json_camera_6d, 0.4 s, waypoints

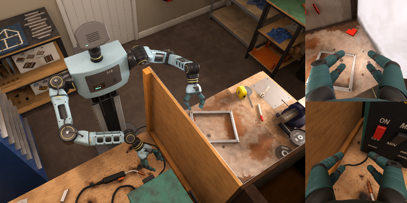R 16 343 1353, 62 73 29, -57 68 -46, 55, tips 19 -36 131, 19 36 131, -19 36 131, -19 -36 131. L 244 30 1419, 10 98 17, -99 12 -6, 52, tips 19 34 131, 19 -34 131, -19 -35 131, -19 35 131. Base. Camera 1454, -2 -58 -82
{"right": {"position": [0.016, 0.343, 1.353], "rotation": [0.533, -0.119, -0.837, -0.574, 0.676, -0.462], "gripper": 0.055, "thumb": [0.019, -0.036, 0.131], "index": [0.019, 0.036, 0.131], "middle": [-0.019, 0.036, 0.131], "ring": [-0.019, -0.036, 0.131]}, "left": {"position": [0.244, 0.030, 1.419], "rotation": [0.079, 0.160, -0.984, -0.991, 0.116, -0.061], "gripper": 0.052, "thumb": [0.019, 0.034, 0.131], "index": [0.019, -0.034, 0.131], "middle": [-0.019, -0.035, 0.131], "ring": [-0.019, 0.035, 0.131]}, "base": [0.000, 0.000, 0.000]}

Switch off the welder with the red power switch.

{"right": {"position": [0.041, 0.379, 1.337], "rotation": [0.535, -0.120, -0.836, -0.573, 0.675, -0.464], "gripper": 0.055, "thumb": [0.019, -0.035, 0.131], "index": [0.019, 0.036, 0.131], "middle": [-0.019, 0.036, 0.131], "ring": [-0.019, -0.035, 0.131]}, "left": {"position": [0.244, 0.030, 1.419], "rotation": [0.080, 0.159, -0.984, -0.991, 0.116, -0.062], "gripper": 0.052, "thumb": [0.019, 0.034, 0.131], "index": [0.019, -0.034, 0.131], "middle": [-0.019, -0.035, 0.131], "ring": [-0.019, 0.034, 0.131]}, "base": [0.000, 0.000, 0.000]}
